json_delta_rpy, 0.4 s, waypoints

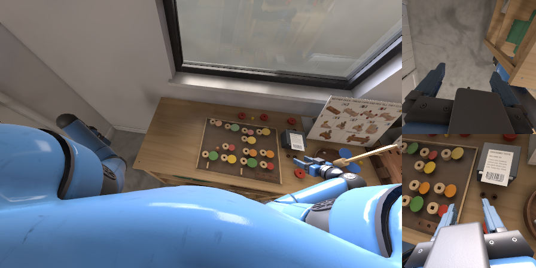R 393 -493 945, 62 22 -76, 35 -94 1, 53. L 341 659 917, 0 0 -100, 0 -100 0, 94. Base. Camera 94 10 1650, 47 7 -88, 15 -99 0

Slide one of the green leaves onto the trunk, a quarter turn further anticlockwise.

{"right": {"position": {"x": 2.1, "y": 155.9, "z": -9.3}, "rotation": {"roll": 0.6, "pitch": -0.2, "yaw": 24.9}}, "left": {"position": {"x": 0.1, "y": 0.2, "z": -0.1}}, "base": {"forward": 0.0, "left": 0.1, "turn_left": 0.0}}
